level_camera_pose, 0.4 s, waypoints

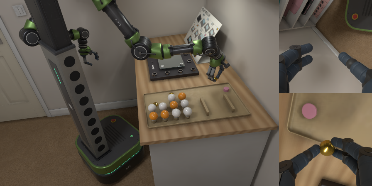R 353 720 1018, 0 100 0, -86 0 -51, 18, tips 0 -17 145, 12 18 146, -12 18 147. L -451 752 1447, 29 92 25, -70 39 -60, 46, tips 0 32 145, 12 -31 147, -12 -30 147. Base. Camera 1594, -7 61 79, 99 12 0
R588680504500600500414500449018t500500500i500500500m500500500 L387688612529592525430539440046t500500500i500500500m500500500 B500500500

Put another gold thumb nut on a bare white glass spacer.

R567674537499600499443499418003t500509496i500492497m500491497 L387688612530592525430539440046t500501500
